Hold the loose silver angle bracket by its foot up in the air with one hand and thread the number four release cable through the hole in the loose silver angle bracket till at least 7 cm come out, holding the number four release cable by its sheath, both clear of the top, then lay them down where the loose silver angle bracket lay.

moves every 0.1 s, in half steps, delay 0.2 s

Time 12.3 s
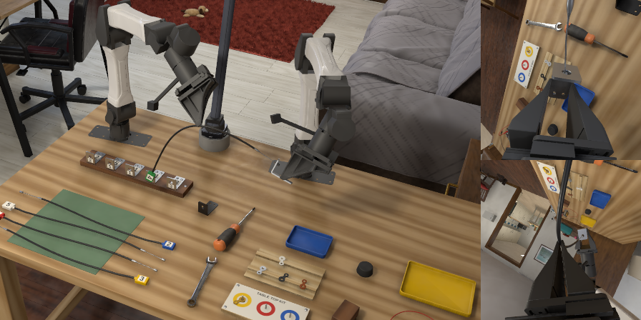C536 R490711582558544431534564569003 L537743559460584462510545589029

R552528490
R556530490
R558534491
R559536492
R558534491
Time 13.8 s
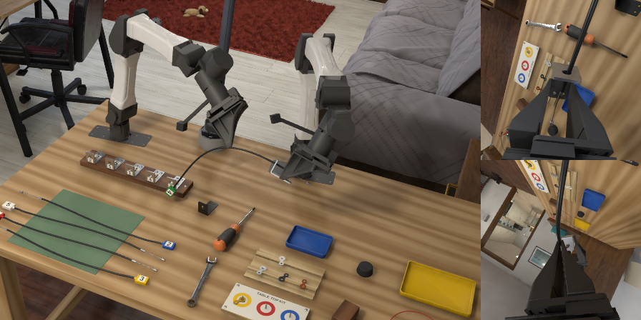C536 R509724579558545432532565569003 L537743559460584462510545589029

hold
hold
hold
hold
hold
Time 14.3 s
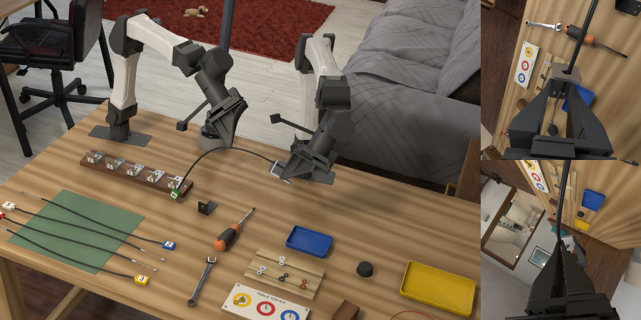C536 R509724579558545432532565569003 L537743559460584462510545589029

hold
hold
hold
hold
hold
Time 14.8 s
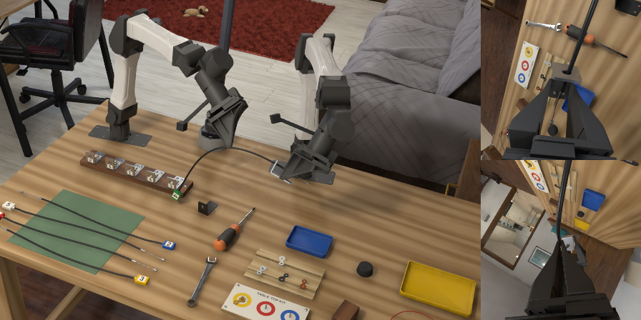C536 R509724579558545432532565569003 L537743559460584462510545589029

hold
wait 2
R519492506 L508494511498500499500
R533496519495500493500 L522494522497500496500
R552502538496498486500 L546496544496498491500
R566516553497496480500 L571500561495496484500
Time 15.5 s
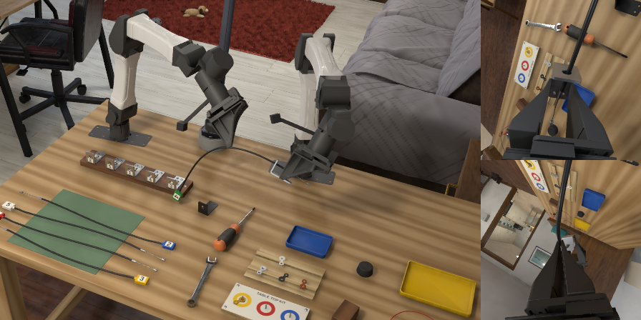C536 R510724580558545432532565569003 L538743560461584462510545589029

R569542564507494476500 L586510576498494476500
R567560568513494473500 L592518581499494469500
R564574566520494468500 L593532584504494464500
R564584561528490467500 L591542583508494461500
R565598552536486468500 L588550580512492458500
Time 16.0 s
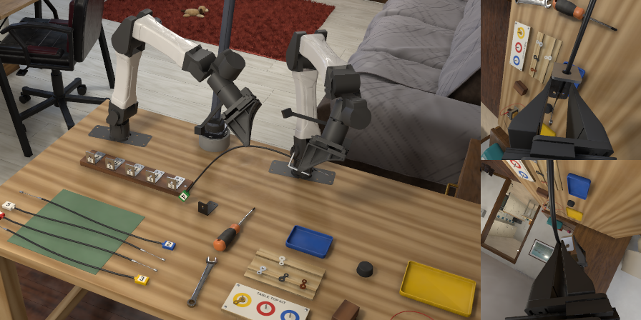C536 R523731591566538435539557573003 L554745572476588459514545588029

R562612544541480472500 L583554572515492460500
R564626541547476478500 L579560567518490464500
R563634535550472485500 L576566561520490468500
R558632523555472492500 L573570555520488472500
R555628517556470499500 L571574549522488478500
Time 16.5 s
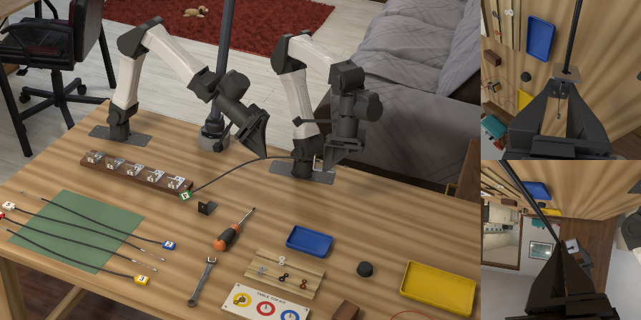C536 R537751601582536455538526589003 L572756588505595468519530593029

R556612511556470506500 L568578543524488486500
R558592507552470513500 L562578537524488495500
R550572505550474521500 L552576529524492507500
R542558503545478525500 L545570525523494513500
R530544501539484529500 L535562520520496518500
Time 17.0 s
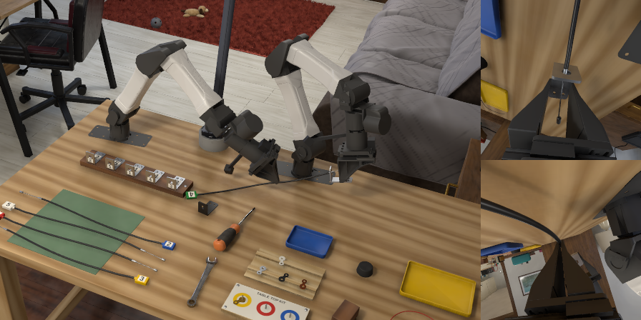C536 R549775605587549490517489598003 L586771597518597486514512598029

R521536500533488530500 L528552516516498520500
R513526501525492528500 L518544513512498520500
R508524502519494524500 L512536507508498518500
R502524501512496516500 L511530501505500512500
R498530499508498511500 L509528496
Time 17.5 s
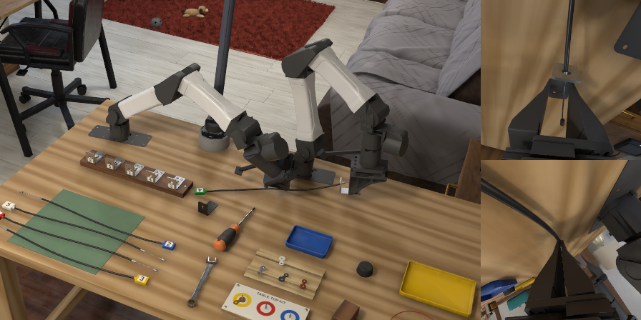C536 R555781606576563513511468594003 L593783600505600498511501599029

R499534502 L507528495500500504500
R499534502 L504530497
R499530502 L499530502
R498536499 L496524503
hold
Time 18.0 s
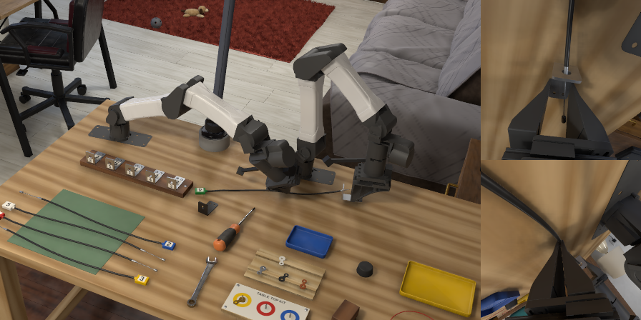C536 R556783606573567516512465593003 L595789600502600500510500599029

L495514502
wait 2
R506518501500500500500
R515502502500500496500
R526498499499502490500
R538496498499504486500
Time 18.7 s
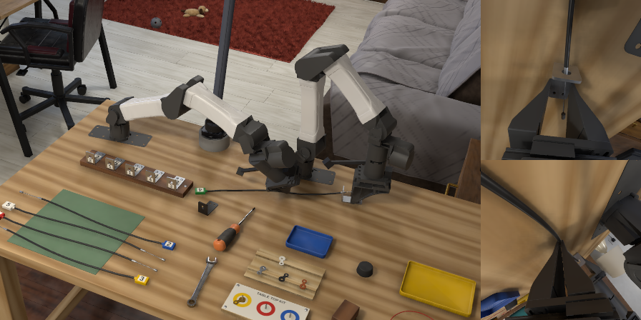C536 R556783606573566517511464593003 L595789600502600500510500599029

R544494499498502483500
R540498502500502484500
R532504504501502489500
R525508505502502492500
hold
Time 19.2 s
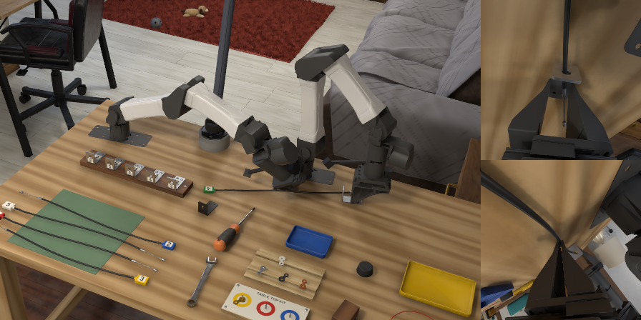C536 R563780604580558513510466593003 L595789600502600500510500599029

hold
hold
hold
hold
R503520506504498500521 L497510501
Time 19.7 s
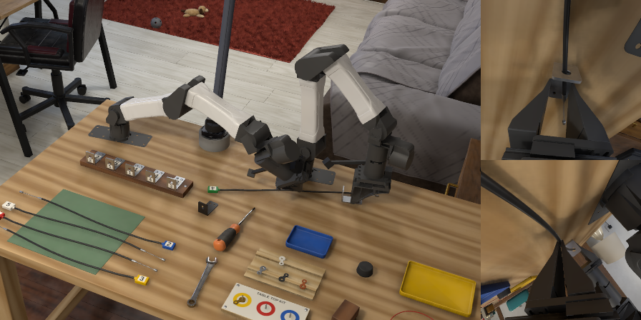C536 R564779604582556512510466593003 L595789600502600500510500599029

L497508501501500503519
L497506501
hold
hold
hold
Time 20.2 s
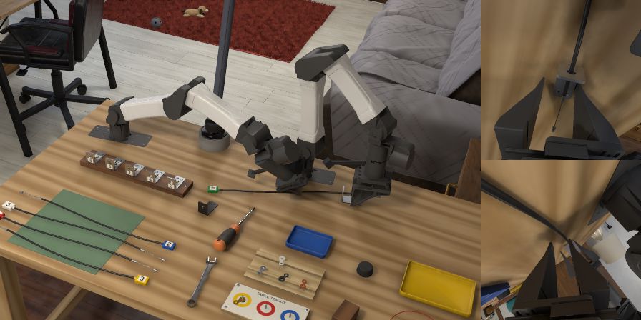C536 R565779605582556513510465593024 L594789599501600498510502599048

hold
R502514505 L499506511
R496502503 L499492511
R489488503 L500472512
R479462504 L501442510
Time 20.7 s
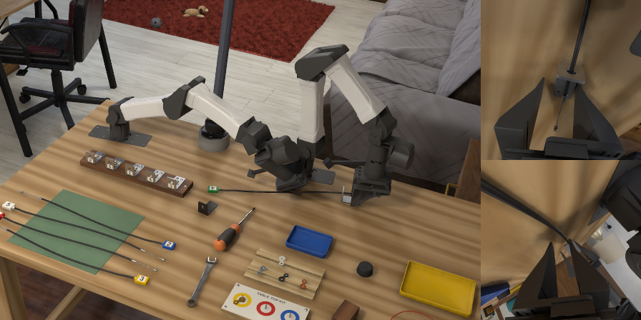C536 R564779604582556512510465593024 L594789599501600498510502599048

R468434500 L507414504
R459406495 L509394500
R458394490 L508394502
R464404491 L504408505
R472424493 L503428506
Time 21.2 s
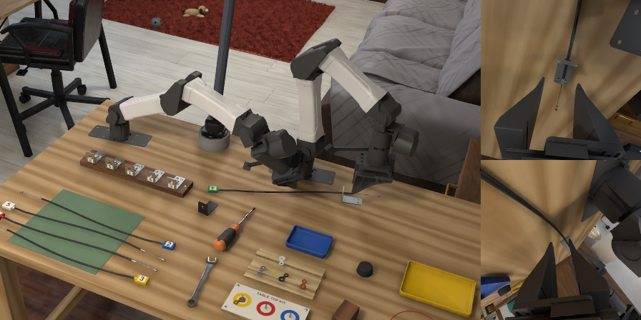C536 R558770604581557514510463592024 L594773599499600500510500599048

R483446497 L503454506
hold
L503488502
hold
hold
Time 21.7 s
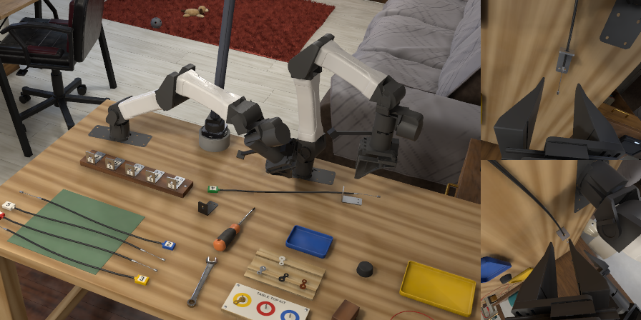C536 R555764604580558514511463592024 L594765600499600500510500599048

hold
hold
hold
hold
hold
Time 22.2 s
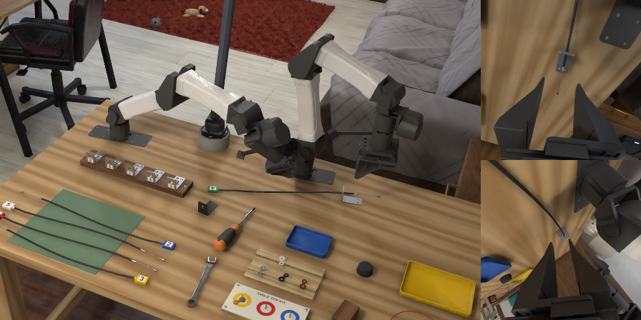C536 R555764604580558514511463592024 L594765600499600500510500599048

hold
hold
hold
hold
hold
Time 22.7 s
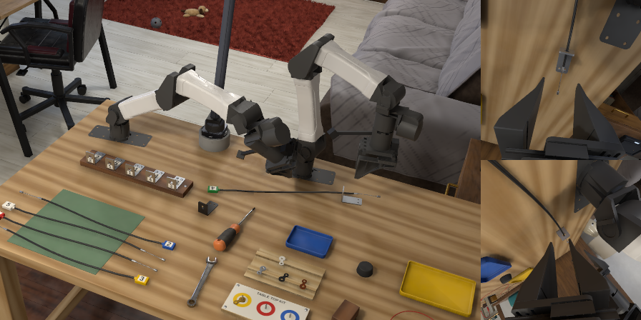C536 R555764604580558514511463592024 L594765600499600500510500599048

done
